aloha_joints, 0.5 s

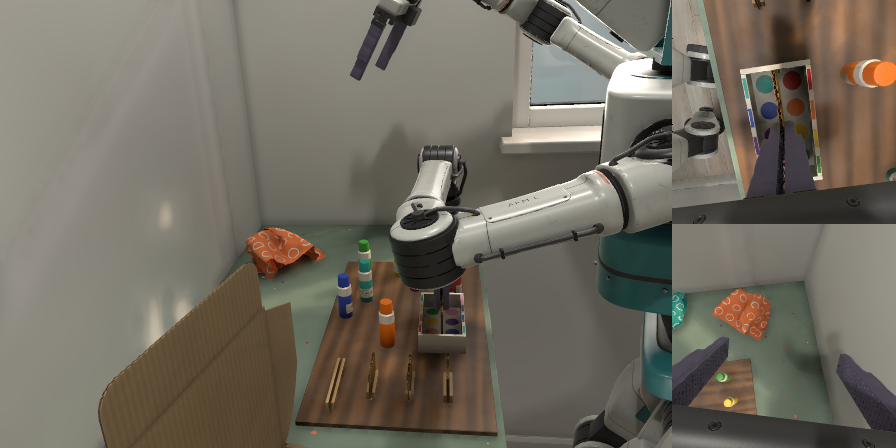R joints 118 26 -83 60 -94 95 -146, 641 -210 441, 50 0 -87, 0 -100 0, 128. L joints 75 30 -82 111 -101 97 7, 389 99 69, -2 4 -100, 96 29 -1, 3. Torso joints 351. Base. Camera 95 1050 631, 43 -82 -37, -90 -44 -7
[1.309, 0.520, -1.433, 1.931, -1.768, 1.701, 0.115, 0.02, 2.066, 0.459, -1.444, 1.054, -1.645, 1.661, -2.551, 1.00, 0.351, 0.000, 0.000, 0.000]

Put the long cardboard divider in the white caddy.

[1.287, 0.521, -1.451, 1.923, -1.798, 1.678, 0.109, 0.00, 2.067, 0.459, -1.444, 1.054, -1.645, 1.661, -2.551, 1.00, 0.351, 0.000, 0.000, 0.000]
